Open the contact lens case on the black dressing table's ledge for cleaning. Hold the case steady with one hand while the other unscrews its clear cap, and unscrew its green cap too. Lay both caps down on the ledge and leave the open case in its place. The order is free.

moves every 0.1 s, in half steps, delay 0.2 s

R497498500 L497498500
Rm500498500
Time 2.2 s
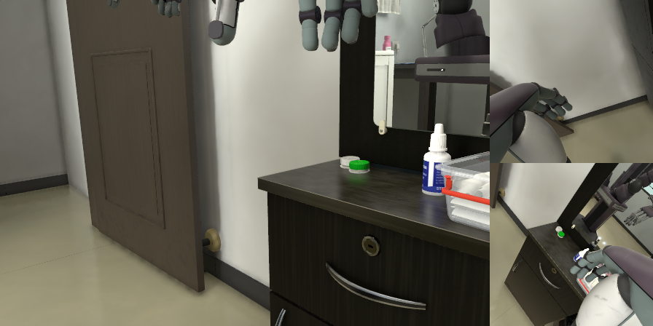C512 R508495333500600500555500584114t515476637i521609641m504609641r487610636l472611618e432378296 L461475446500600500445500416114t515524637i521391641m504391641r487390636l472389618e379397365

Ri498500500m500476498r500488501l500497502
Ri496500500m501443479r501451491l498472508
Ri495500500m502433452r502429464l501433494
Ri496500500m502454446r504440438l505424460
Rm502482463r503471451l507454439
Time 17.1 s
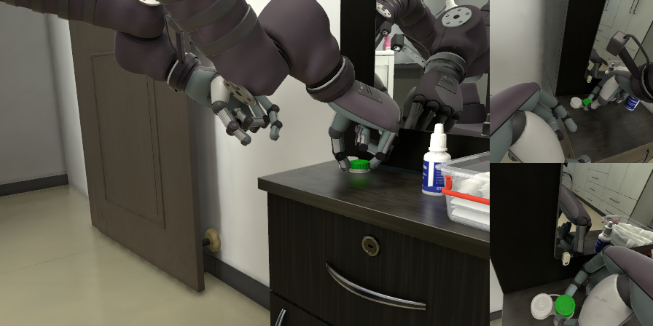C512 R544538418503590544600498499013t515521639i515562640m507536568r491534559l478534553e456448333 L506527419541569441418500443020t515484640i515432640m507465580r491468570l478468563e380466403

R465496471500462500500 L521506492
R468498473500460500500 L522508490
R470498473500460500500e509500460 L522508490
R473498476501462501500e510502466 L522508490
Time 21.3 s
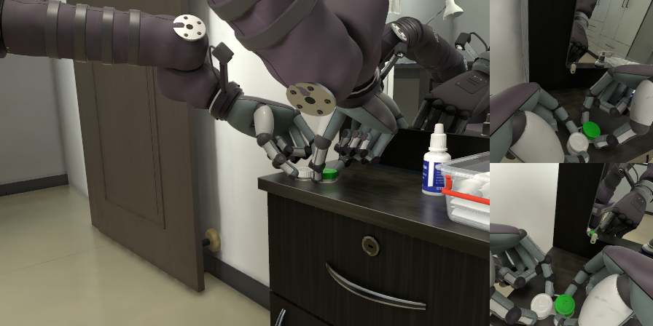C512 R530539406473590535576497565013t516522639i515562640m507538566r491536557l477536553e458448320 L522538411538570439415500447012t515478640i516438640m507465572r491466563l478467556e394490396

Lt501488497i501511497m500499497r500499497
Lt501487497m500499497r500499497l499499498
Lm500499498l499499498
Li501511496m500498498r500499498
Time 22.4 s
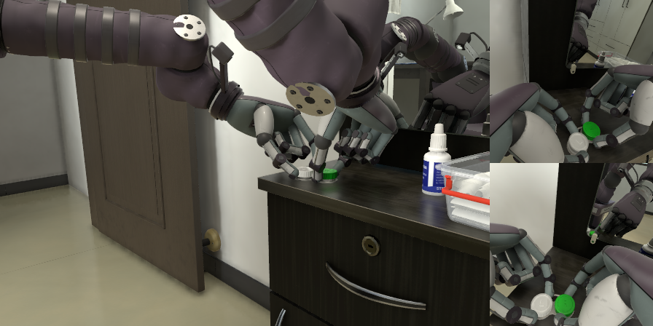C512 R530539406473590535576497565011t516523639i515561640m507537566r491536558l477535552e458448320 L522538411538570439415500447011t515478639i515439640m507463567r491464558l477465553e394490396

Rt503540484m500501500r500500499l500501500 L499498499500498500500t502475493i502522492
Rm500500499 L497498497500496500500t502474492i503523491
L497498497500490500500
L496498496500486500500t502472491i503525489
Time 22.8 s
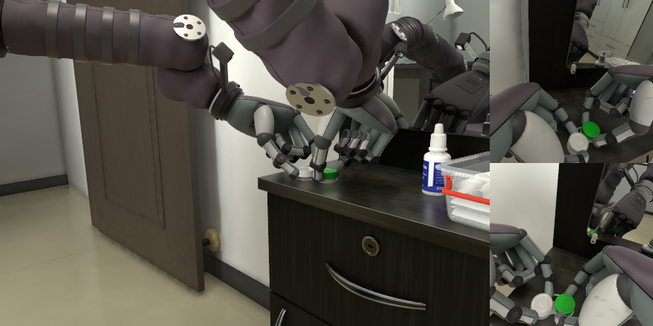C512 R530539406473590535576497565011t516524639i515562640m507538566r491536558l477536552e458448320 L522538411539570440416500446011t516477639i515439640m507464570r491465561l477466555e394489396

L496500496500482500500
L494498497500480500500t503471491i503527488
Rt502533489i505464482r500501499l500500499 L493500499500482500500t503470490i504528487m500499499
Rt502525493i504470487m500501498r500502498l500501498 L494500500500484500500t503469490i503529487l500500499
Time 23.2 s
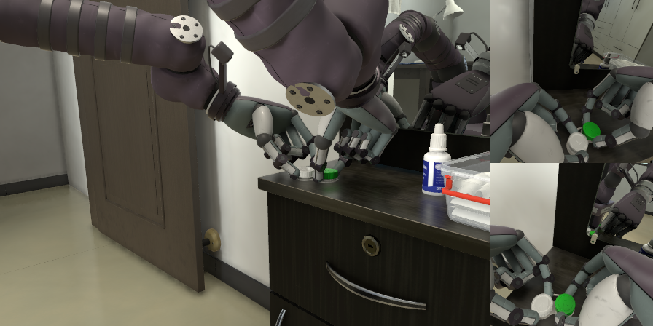C512 R530539406474590535576497565010t515525639i515562640m507537565r491536557l477536552e458448320 L522538411543570442420500440010t515477639i515439640m507464570r491465561l477466555e393484395

Rt501519495i503476491 Lt504468489i502530486r500500499
Rt501524493i501472488m500501499r499500500 L497498500501494499500
Rt502527491i499468484m500500501r500499501l500499501 Lt506464488i506529486m500500499
Rt504531489i505464482 L497502503500498500500t505463487i506530485
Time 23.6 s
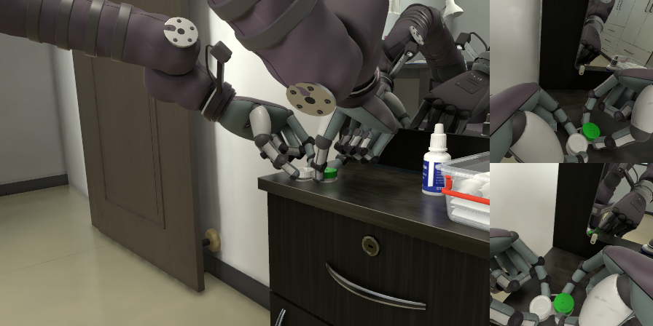C512 R530539406473590535576497565011t515524639i518563641m507538564r491538556l477537551e459448320 L521538411547569446425500434011t514478640i513440639m507463569r491465560l477466554e392479392

Rt505535487i507461479 Li506531484
Rt505539485i505458476 Lt505462486i506532484m500500499r500499499l500499499
Lt505461485i505533483
Lt505460485i504534482
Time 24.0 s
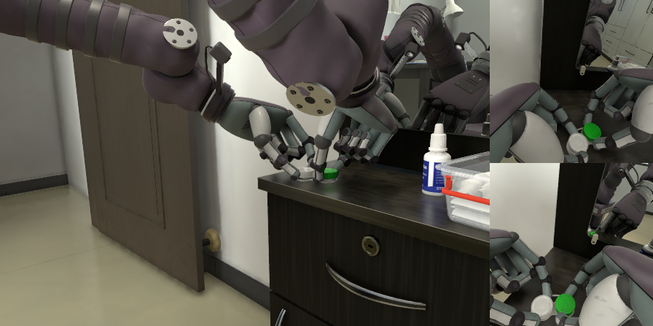C512 R530539406473590535575497566011t514525639i515562641m507538565r491537557l477536552e458448320 L521539411548569446425500433011t514478639i516440640m507463568r491465559l477465554e392478392

R499498499 Lt505460484i504535481
Lt506459484i504536480m500499499r500500499
L497498500500498500500
R499498499500502500500 L497498500500494500500
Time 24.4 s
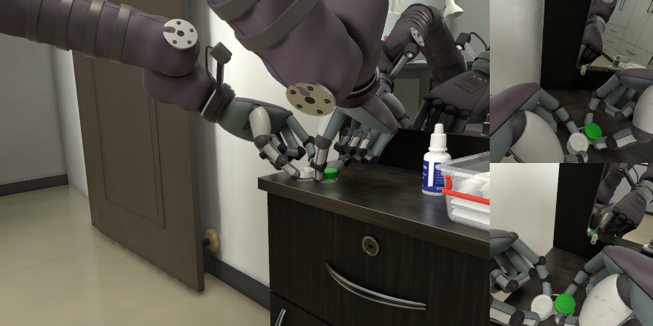C512 R530539406473590535576497565011t515525639i515562641m507538565r491537557l477536552e458448320 L521539411548569446425500433011t514477639i516440640m507463567r491464559l477465553e392478392

R499498499500504500500 L497500500500490500500
R497498497499506501500 L497500500501488501500
L497500503501486501500
R497498497499506501500 L497500503500484500500t507458483i505536480m500500499l500500499
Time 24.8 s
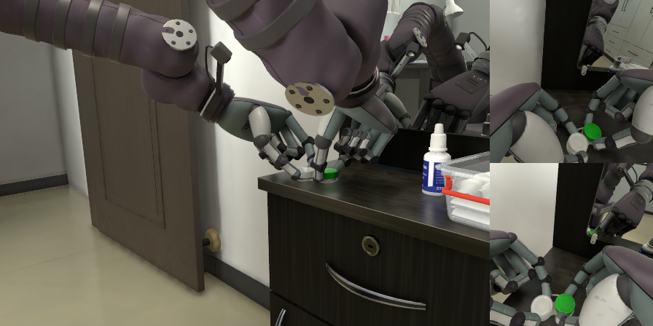C512 R530539406474590535576497564010t514525639i515562641m507538565r491537557l477536552e458448320 L521538411550569448428500431011t514477639i515440639m507462566r491464558l477465553e392477390

R498498496 L497500503500484500500
R498498496500506500500 L497500503500486500500
hold
L497498503501492499500
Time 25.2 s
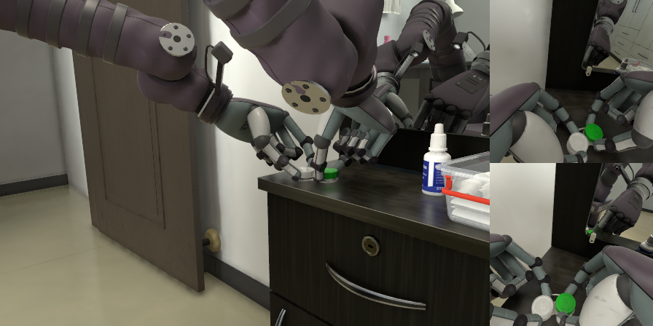C512 R529538406474590535578498563010t513526639i515563641m507538565r491537557l477536552e458447320 L521539411553569451433499426011t513477639i517440640m507462565r491464558l477465552e392475387

Rt507536485i506456475
hold
hold
Lt509459483i504537479
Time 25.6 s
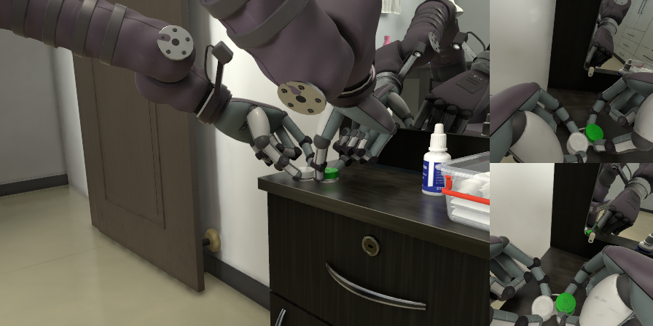C512 R529538406474590536579498562010t514526639i515564640m507538565r491537557l477536552e458447320 L521538411555569453435500424011t513477639i517440640m507462565r491464558l477465552e392474384

L499498504500496500500
R497498494500504500500 L499498504500494500500
L497500506499492501500
R497498494499506499500 L497500506499488501500
R497498494499506499500 L497500506497486503500
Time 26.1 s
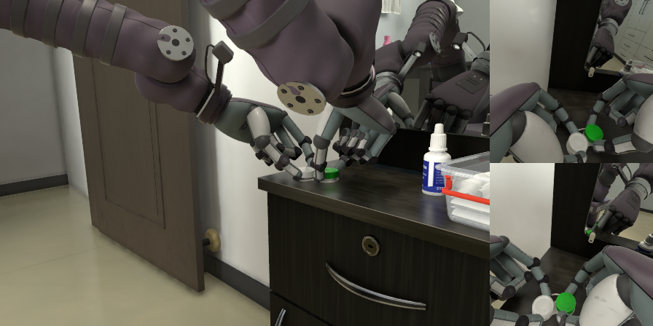C512 R529539406475590536579498561009t514527638i515565641m507538565r491537557l477536552e457447320 L522538411555569453436499423011t513477639i516440640m507462565r491464558l477465552e393474383

R497498494499508499500t507534486 L497500506499486501500t511458483i505537480
R498498493501508499500 L497500506499488501500
R497498492 L497500506499488501500
hold
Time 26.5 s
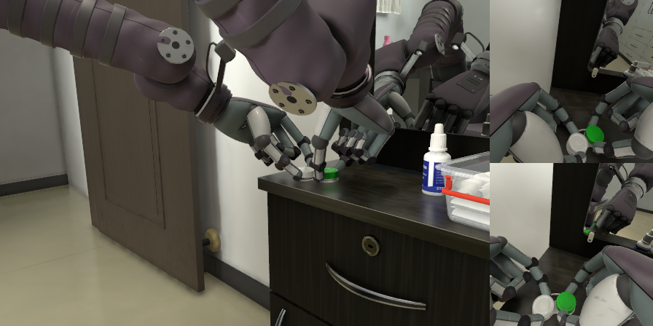C512 R529539406476590537580497559009t513528638i515565641m507538565r491537557l477536552e457446319 L522538411557569455440498420011t512477639i516440640m507462565r491464558l477465552e393474380

hold
Li506533482
hold
hold
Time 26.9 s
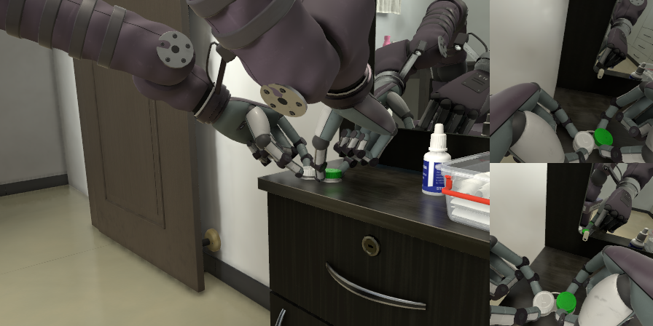C512 R530538404478590538582497557009t517528638i514565640m507538565r491537557l477536552e457446318 L521538412558569457444497418007t517475639i515443639m507462565r491464558l477465552e394474378

Rt501533487i508455477 Lt505463484i508537479
Rt500528489 Lt500476490i504521490
Lt498481493i503516493m500500501
Rt498527489i509450475 Lt494508504i499491507m500502513r500504510l501503509
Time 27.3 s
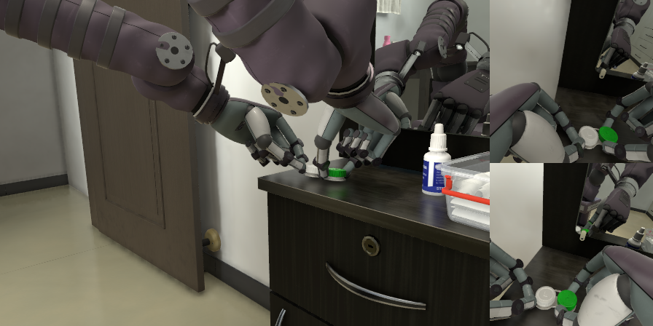C512 R531538404478590538583497556007t520532637i512569640m507538565r491537557l477536552e456446318 L521539413558570458444497417000t521462636i516455634m507463565r491464558l477465552e394473378

Li499493506m500502515r500504512l501504511
Rt497522492i508456480 L501496493501504501500t496516502i499481505
R490498508t496515495i506465486 L493494499506510503500t498518501i499476503m500501504
R499500504t498510497i502484494l500500499 L479490511510518507500t500515500i500480501m500500501
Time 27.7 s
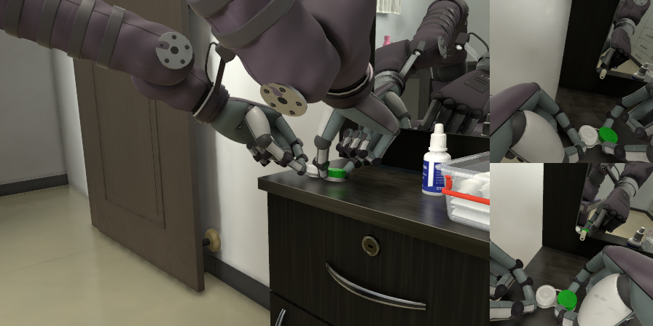C512 R530538404478590538583497556006t520532638i513566640m507538565r491537557l477536552e456446318 L521538413559569458444497417000t516468639i516452638m507465575r491468566l478468559e394473378

Rt499506499i502493499m500501497r500501498l500501498 L467480521513526509500i500492500
R502498504t499499500i501501501r500501497 L459476525516532512500
R500498503501500499500t500494501i500507502m500499500r500501500l500501500 L456474525520536513500i500502500
R499496504501502499500i499506502m500497507r500498505l501498504 L456476525522538512500
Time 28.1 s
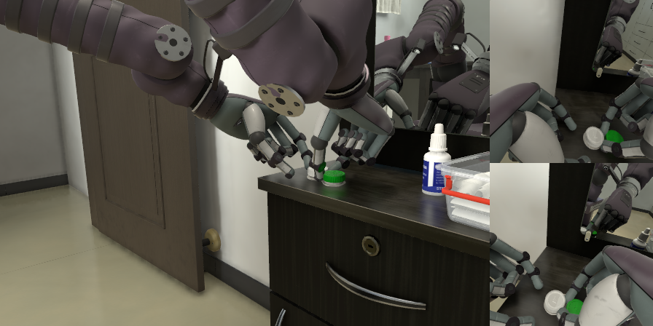C512 R529539405477590538582497557001t515530638i515552638m507539563r491537556l477536550e457446318 L518537414551574456436499423023t515485640i515429641m507465580r491468570l478469563e391471383

R496496502501510499500m500497510r500497508l501497507 L459478522523538510500
R493496502501518499500t500499501m500496512r501494510l501494509 L463480520522536509500
R492496500501522499500m500498510r500496509l500497508 L468482514517530508500
R492498500499522499500m500500507r500499507l500499506e499496480 L476486511513522504500
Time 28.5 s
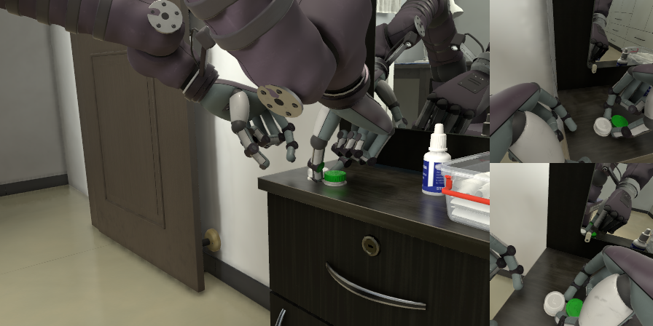C512 R530539406479590539583496555008t515524639i515558640m507536571r491535561l478534555e456445318 L511534418537582457422503437023t515486640i515430641m507465580r491468570l478469563e387468391

hold
L493496502504506501500
R497500500500502500500m500501501
hold
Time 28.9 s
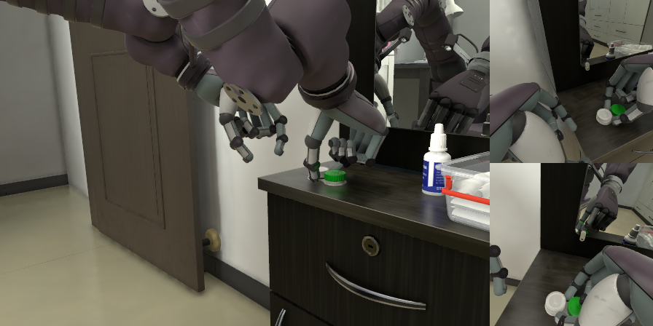C512 R529538406483590540589496546007t515525640i515559640m507535579r491532570l478532563e456445315 L507533420530586459415505447023t515486640i515430641m507465580r491468570l478469563e386467394

hold
hold
R497496500500502500500t499500500 L493496502504506501500
R496496502500504500500 L486492504507512501500
R492498506500506500500e512510478 L479488505511518502500
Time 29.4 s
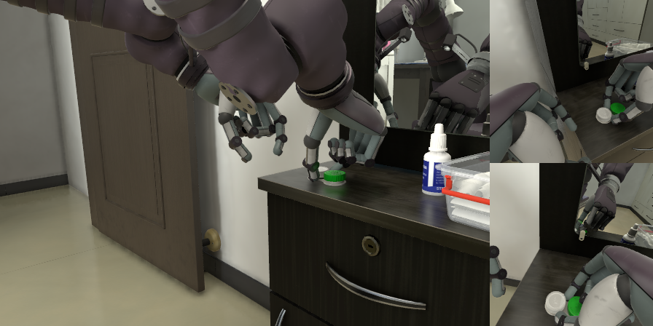C512 R529538406483590541589496546007t515525640i515559640m507535580r491532570l478532563e456445315 L507533420530586459415505448023t515486640i515430641m507465580r491468570l478469563e386467394

R489496509500508500500t500499500e521520462 L476486505516522503500
R484496515500510500500e528526455 L476488505519526503500
R481494518500510500500 L478490507520528502500
R480494519501508499500 L479490508518528501500
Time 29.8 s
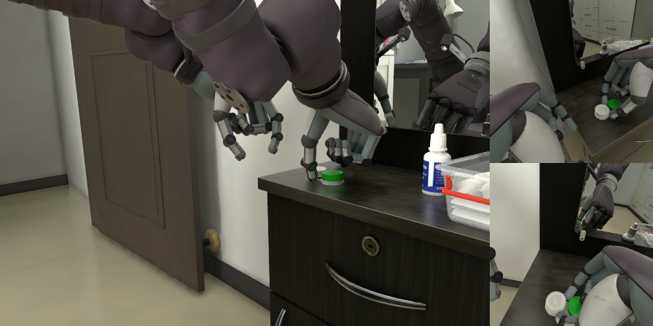C512 R528538407484590541590496543007t515526639i515559640m507535580r491532570l478532563e457446312 L504532420525589462411506455023t515486640i515430641m507465580r491468570l478469563e384466395

R481494518501506499500 L482490508518528501500
R486496512 L485492508520528499500
Rt500494500i500506500 L488494508520528499500
R497498503500502500500t500490500i500511500 L489496506520528499500
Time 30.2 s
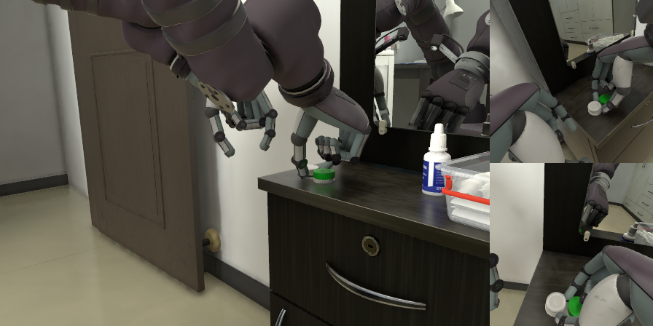C512 R525538410486590542592496539007t515525640i515559640m507535580r491532570l478532563e460449307 L501531422519593468405509470023t515486640i515430641m507465580r491468570l478469563e383465398

R497498500 L492496506518526498500
L496498507520526496500
L499500507520526496500
R500492497506504503500 L502502504518526495500
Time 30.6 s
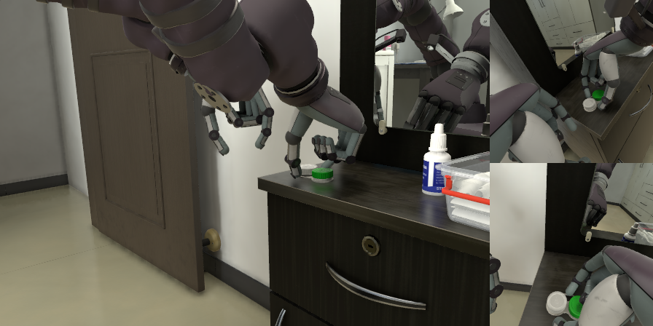C512 R525538411487590542593496538020t515516640i515568640m507535580r491532570l478532563e460449307 L499530424515596476402512486023t515486640i515430641m507465580r491468570l478469563e382466400

R500488494513508506500 L503502506518526495500
R501486490523514510500 L506504505517526494500
R502486486530516511500 L509506505518526492500
R506488478535520512500 L512506505518526492500
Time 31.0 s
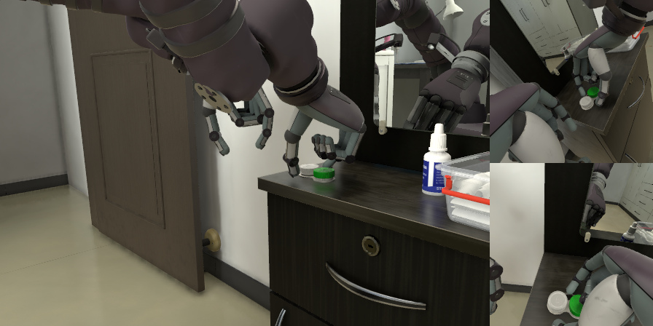C512 R525537411487589544593496536023t515515640i515570640m507535580r491532570l478532563e461450305 L499531425514598484401515502023t515486640i515430641m507465580r491468570l478469563e383468401

R509490473536520511500 L512508505515524492500
R509492473532518510500 L510506504512520492500
R509494476526514507500 L509504502510514495500
R505496486517510505500 L504502501507510495500
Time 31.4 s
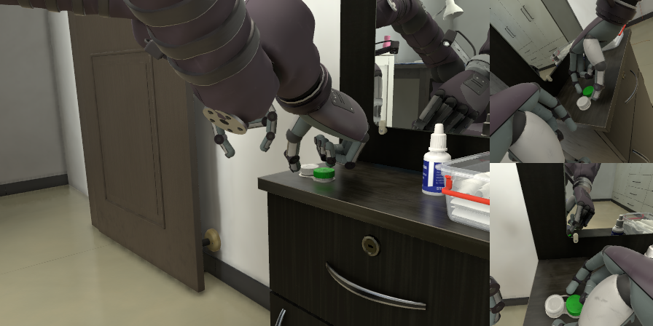C512 R525536409486579560597497526023t515515640i515570640m507535580r491532570l478532563e466460291 L501532426516598492403518518023t515486640i515430641m507465580r491468570l478469563e384472403

hold
R500498497 L500500500501502499500
hold
hold
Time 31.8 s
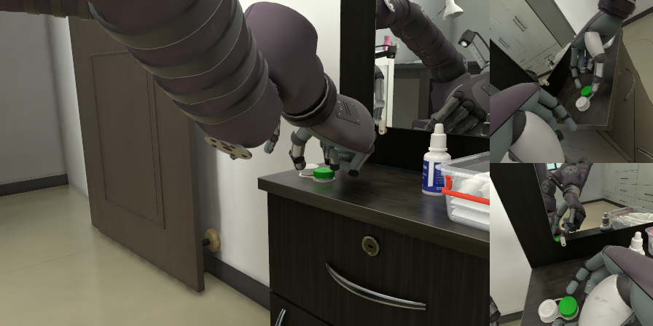C512 R527535406488571569598498519023t515515640i515570640m507535580r491532570l478532563e470470281 L503533427519598495405519526023t515486640i515430641m507465580r491468570l478469563e385475403

hold
Lt505497501i500495501m500500501
Lt532481499i501474501m499501519r500501509l500500501
Lt556455485i505440491m497466558r499491542l499502516
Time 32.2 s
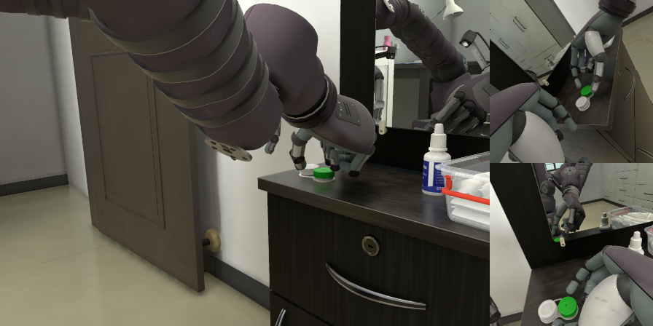C512 R527535406488571570598498519023t515515640i515570640m507535580r491532570l478532563e470470281 L503533427518598495405519526023t516486640i515430641m507465580r491468570l478469563e386475403

Lt556432465i509427477m496400556r494441568l490475550
Lt524422450i511440469m499374519r492385542l482420548
Lt493437455m501405483r492386501l479401518
Lt481464475i503488488l490426488
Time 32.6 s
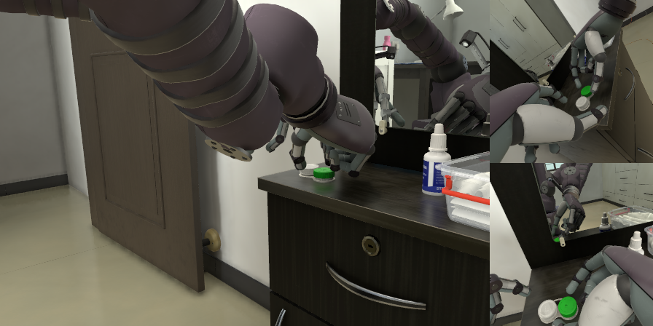C512 R527535406488571570598498519023t515515640i515570640m507535580r491532570l478532563e470470281 L503533427518598495405519526036t579432618i522361628m503401647r489438632l473461600e386475403

Lt487488493i501498498m500492494r499480485
Lt493503507i502508508m500524514r501507506l502497497
Lt492514516i502524521m500595517r504568523l504529515
Lt483521519i502532524m501628469r508619490l513582506
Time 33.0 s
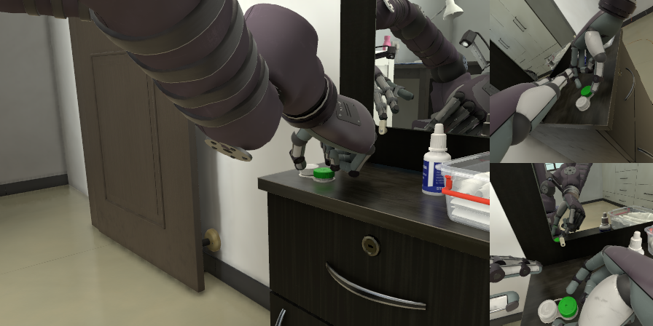C512 R527535406488571570598498519023t515515640i515570640m507535580r491532570l478532563e470470281 L503533427518598495405519526027t564384585i527343613m504341628r482346619l458371603e386475403

Lt475523517i502525517m501597427r508609439l518595466
Lt478512505m501538431r505557427l514565442
Lt489506502i500510505l507519449
Lt497502500m500499492
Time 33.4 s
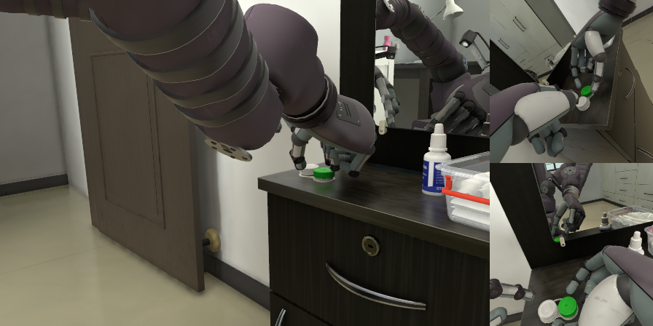C512 R527535406488571570598498519023t515515640i515570640m507535580r491532570l478532563e470470281 L503533427518598495405519525000t538408606i530375637m505469575r491473578l476471579e386475403

Lt500503501r500498493l501498493
L500498494t500503500r500497495
R500498500 L505500488r500498496
R501498501 L509504484t499501500
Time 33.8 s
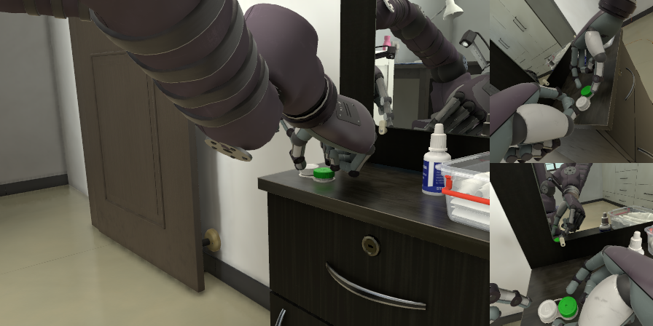C512 R527535406488571570598498519023t515515640i515570640m507535580r491532570l478532563e470470281 L503533427518598495405519526000t535410606i530382640m505468568r491472564l478470557e386475403

R504500501 L513506482l500500499
R504500501 L512512484
R504500501501500501500 L508518488
R503500500 L504522493
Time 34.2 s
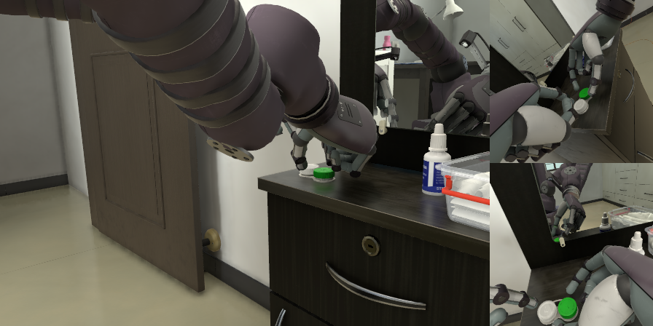C512 R528535406488571570598498519023t515515640i515570640m507535580r491532570l478532563e470470282 L505534424518598495405519526000t534412606i530382640m505468567r491470561l478470556e387477401

R501502501500500503500 L500524497
R501502501 L499522499
R501504501 L494522500
R503504500 L493522502
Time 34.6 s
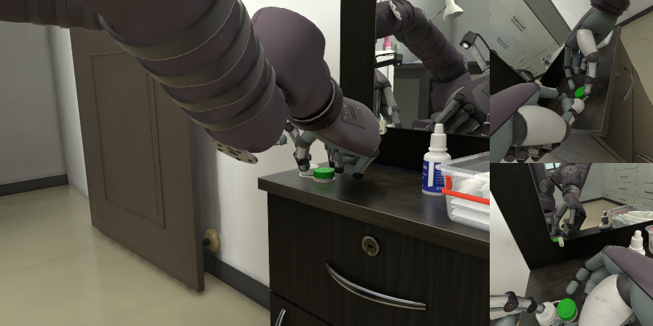C512 R528536407487570570598500519023t515515640i515570640m507535580r491532570l478532563e470471282 L506539424518598495405519526000t534412606i530382640m505468567r491470561l478470556e388478401

R501506499 L490522502
R500506500499500501500 L490526502
R500506500 L490530499
R500504500 L490532499i499506502
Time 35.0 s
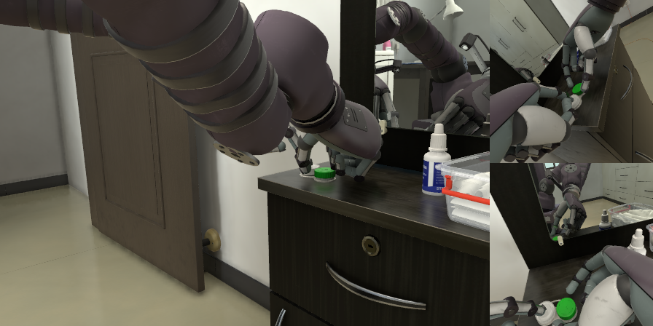C512 R529537407487571570598500519023t515515640i515570640m507535580r491532570l478532563e471471283 L506541424520598495405521525000t534412606i530378638m505468567r491470561l478470556e387478402

R500504500 L487536499
L487538499i499509504
L487540499i499513505
L487542499i498516507
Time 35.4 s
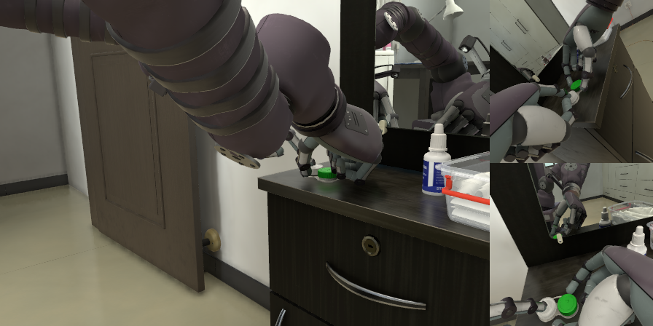C512 R529538407486571569598501519023t515515640i515570640m507535580r491532570l478532563e471472283 L505543424523597494406523525000t534412606i531369634m505468567r491470561l478470556e385477405

L489542498i498519509
Li497523510
Li497526511
Li496528512
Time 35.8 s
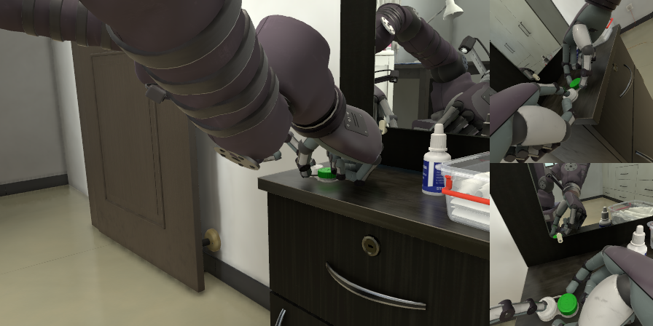C512 R529538407486571569598501519023t515515640i515570640m507535580r491532570l478532563e471472283 L504544425525597493407526525000t534412606i532365631m505468567r491470561l478470556e384477407

Li496530513
Li496532513
L490536496i496534513
Rt500506500i500495500 Li495535513
R501498501i500489500 L487542496i495537513
R504500501t500506500 L486546498i494539513
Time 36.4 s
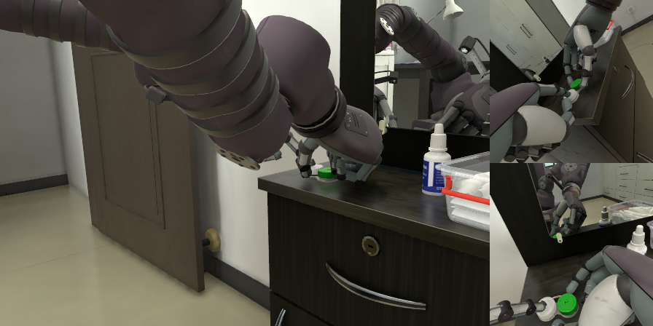C512 R529538407486571569598501519021t515516640i515569640m507535580r491532570l478532563e471472283 L505544425526596493407527524000t534412606i532368633m505468567r491470561l478470556e384477407

R504500501t500504500i500502500 L483554498i494540513
R504502501501500499500t500499500 L483562498
Rt501506499i501491498m500500499r500500499l500500499 L480568498i495541512
Rt501513497i502481495m500500496r500500496l500500497 L479574500
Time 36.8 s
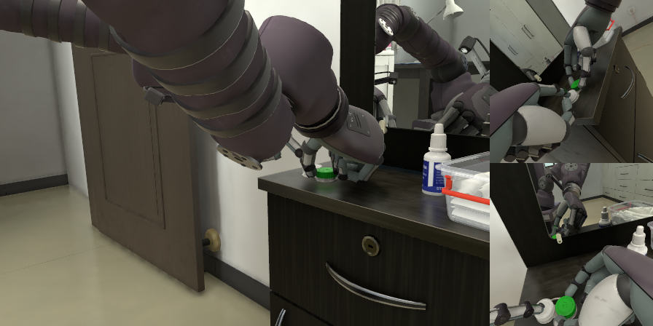C512 R530538407486571569598500519016t515521640i515567641m507535580r491532570l478532563e472472283 L505545425528596493407529524000t534412606i531368633m505468567r491470561l478470556e383476408

Rt502520495i503476492 L479576500i495542513
R501498501t501520495i502482493m500500496r500500496l500500497 L480574498
Rt501521495i502482493m500500496r500501496l500501497 Li494547516
Rm500500496l500501497 Li494548517
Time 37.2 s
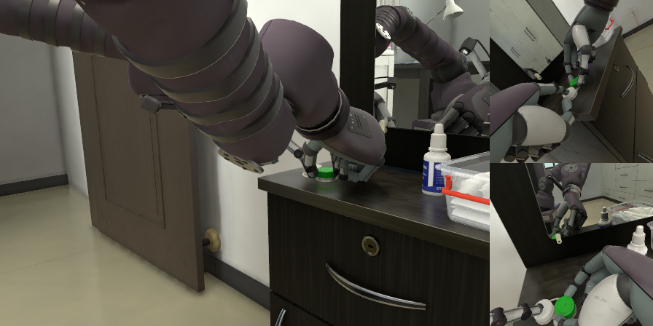C512 R530538407487570570598500519012t516521639i516560640m507535576r491532566l478532560e472474283 L504546425530595492408531524000t534412606i532362629m505468567r491470561l478470556e382476410

Rm500500496r500501497l500501497 L486562495i494551518
Rt501520495m500500496r500501497l500501497 Li494551519
Li494552519
Ri502481493m500501496r500501497l500501497 Li494552520
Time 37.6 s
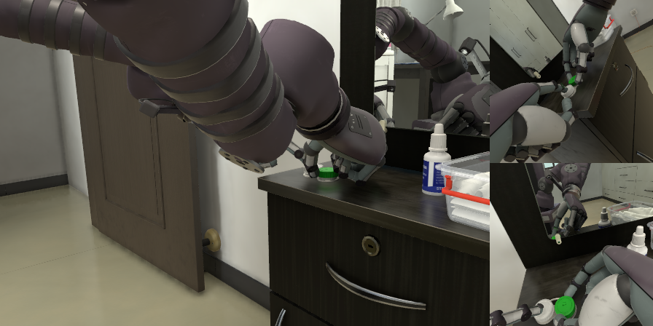C512 R530538407487570570598500518012t515522639i515560640m507535571r491534562l478533556e472474283 L503548425530595492408531524000t534412606i532358626m505468567r491470561l478470556e381477411

Li494553520
Rr500501498l499501498 Li495553520
Rm500501498r500502498l499501499
hold
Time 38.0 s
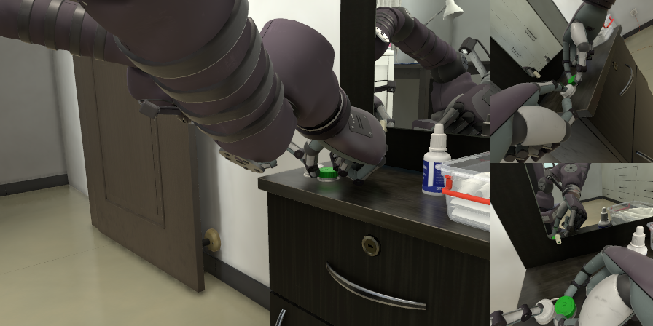C512 R530538407487570570598500518012t515522639i515560640m507536567r491535559l478534553e472474283 L503548425530595492408531524000t534412606i532357625m505468567r491470561l478470556e381477411

L487556494
Li494553521
R497500503
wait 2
Rt501514497i502485495
Rt501505499i501495498
Rt500499500i500501500
Rt500497500i500503500
Rt500496500i500503500
hold
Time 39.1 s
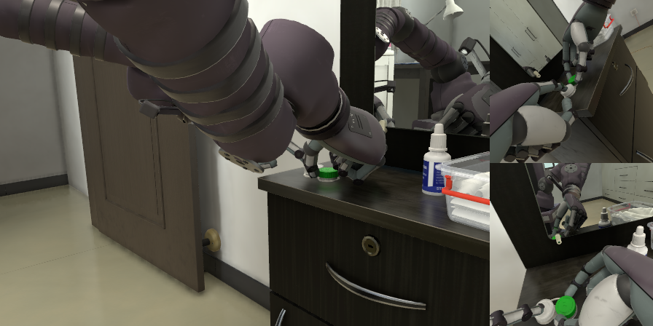C512 R530538407487570570598500518014t515521639i515562640m507537565r491537557l477535552e472474283 L503548426530595492408531523000t534412606i533357625m505468567r491470561l478470556e381477411

Rt500499500
Rm500499503r500499502l500499502
Ri500501500m500499507r500497507l500498505
Rm500500509r500496509l501497507
Rm500499507r500497508l501498507
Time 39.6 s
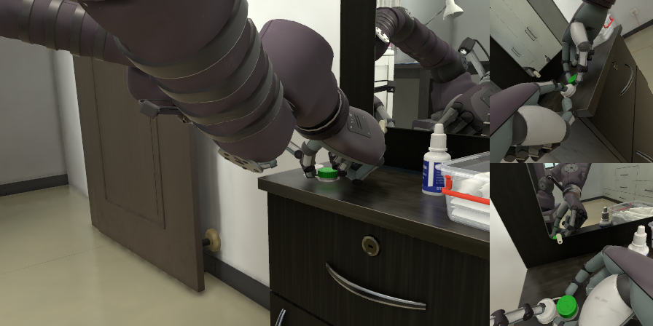C512 R530538407487570570598500519018t515518639i515565640m507537566r491536557l477535553e472474283 L503548426530595492408531523000t534412606i533357625m505468567r491470561l478470556e381477411

R499500501500500497500m500499507r500499506l501499505
Rt500505500i500495500m500499506r500500504l500500503
R497500503500500497500
Ri500495500
